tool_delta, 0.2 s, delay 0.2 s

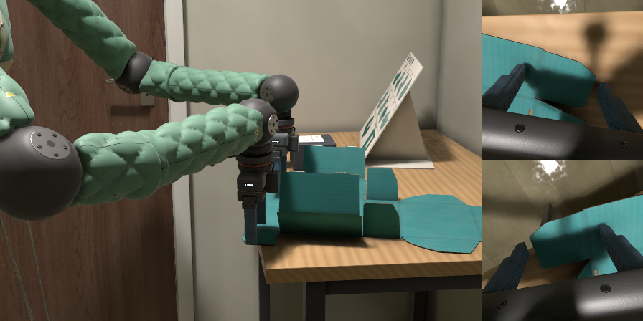R 21 450 1248, 1 100 6, 20 -6 98, 89. L 80 447 1543, -1 100 -6, 20 6 98, 90. Base. Camera 471, 0 25 97, 100 2 0

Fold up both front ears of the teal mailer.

R499501509501500499500 L500502511500500500500 B500500500
